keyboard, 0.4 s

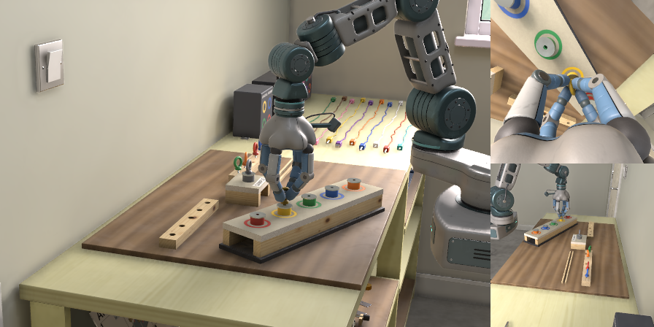R 94 497 1517, 0 100 1, -52 0 -86, 20, tips 0 -19 157, 11 0 157, 0 20 157, -11 0 156. Base. Camera 614, 1 28 96, 100 -3 0

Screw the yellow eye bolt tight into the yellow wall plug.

> a1 e48 x16 thumb 0 1 -1 index -2 0 -1 middle 0 -2 -1
